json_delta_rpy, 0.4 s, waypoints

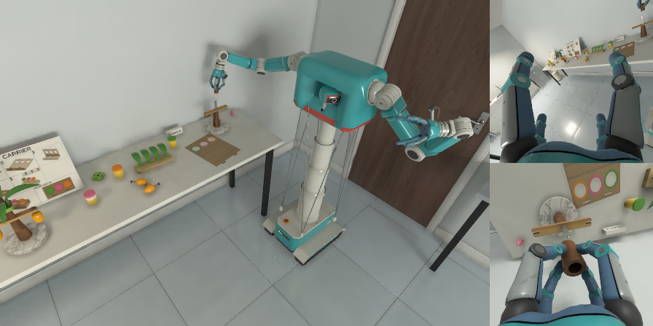R 331 -681 313, 22 -3 -98, 61 -78 16, 25, tips 0 -19 123, 19 0 123, 0 20 123, -20 0 123. L 189 468 522, 72 -69 -14, -65 -73 21, 126, tips 0 73 123, 73 0 123, 0 -73 123, -73 0 123. Base. Camera 1326 840 1163, -49 -60 -64, -78 62 2

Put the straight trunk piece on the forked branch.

{"right": {"position": {"x": 9.4, "y": -1.2, "z": -15.1}, "rotation": {"roll": 0.1, "pitch": 0.0, "yaw": 1.0}, "grip": 0.08, "thumb": {"thumb_x": 0.0, "thumb_y": 9.2, "thumb_z": -4.2}, "index": {"index_x": -13.0, "index_y": 0.0, "index_z": -5.9}, "middle": {"middle_x": 0.0, "middle_y": -12.9, "middle_z": -5.7}, "ring": {"ring_x": 13.2, "ring_y": 0.0, "ring_z": -6.0}}, "left": {"position": {"x": -0.7, "y": 0.1, "z": 0.0}}, "base": {"forward": 0.1, "left": 0.0, "turn_left": 0.0}}
